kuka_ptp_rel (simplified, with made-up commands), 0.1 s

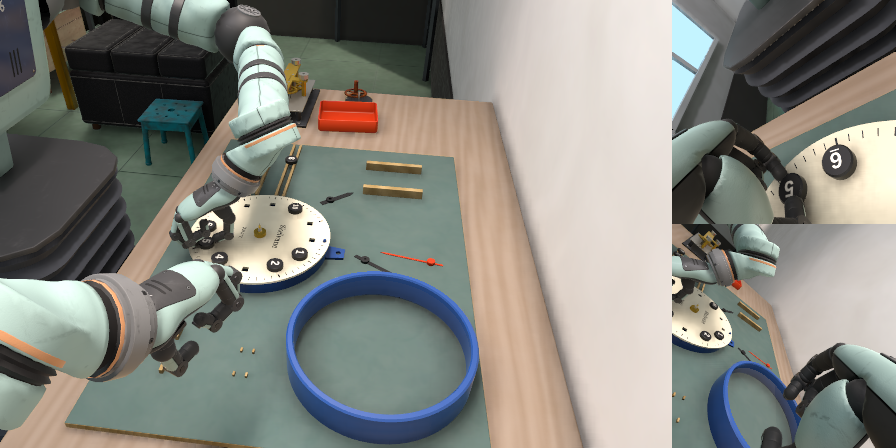R joints 68 98 -70 104 -39 46 95, 490 -310 172, 15 27 -95, 45 84 31, 17, tips 14 18 90, 14 60 92, 5 37 62. L joints 78 24 -72 85 137 -96 -53, 377 -38 35, 1 2 -100, 89 45 2, 10, tips 15 -23 91, 15 -54 92, 5 -38 53. Torso joints 215. Base. Camera 621 -597 520, -8 79 -60, 99 12 3

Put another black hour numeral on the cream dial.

L: PTP_REL {A1 -0.10, A2 -0.05, A3 -0.02, A4 -0.11, A5 -0.09, A6 0.02, A7 -0.11}
L: GRIP(0.0)
L: SET_thumb({thumb_x 0.2, thumb_y -2.2, thumb_z -1.9})
L: SET_index({index_x 0.7, index_y 2.5, index_z -1.7})
